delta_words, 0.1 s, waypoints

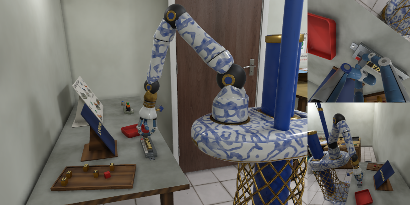R -67 467 1111, -19 98 11, 20 14 -97, 27, tips 0 28 103, 16 9 147, -16 8 146. Base. Camera 523, -1 27 96, 100 5 0

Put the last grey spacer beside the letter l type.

R down 10 near 3 tipnear 1 ccw 1 tipright 2 close 15t500500499i488499495m512499495 B500500500
